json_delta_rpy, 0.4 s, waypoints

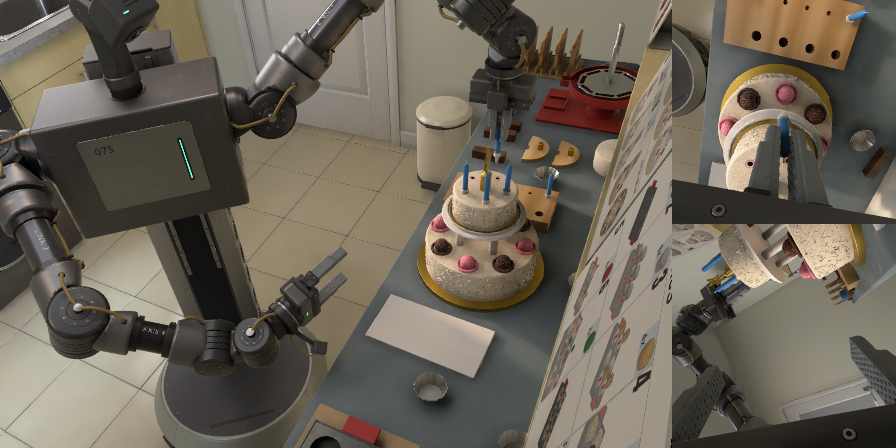R 364 320 961, -48 86 18, -36 0 -93, 110. L 258 678 1111, 0 1 -100, 65 76 1, 8. Base. Camera 1135 226 1758, -74 10 -66, 22 97 -10

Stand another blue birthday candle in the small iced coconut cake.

{"right": {"position": {"x": 0.2, "y": 0.1, "z": -0.1}}, "left": {"position": {"x": 37.2, "y": -64.4, "z": 27.2}, "rotation": {"roll": -0.4, "pitch": -0.1, "yaw": 0.0}, "grip": 0.00}, "base": {"forward": 0.0, "left": -0.1, "turn_left": 0.0}}
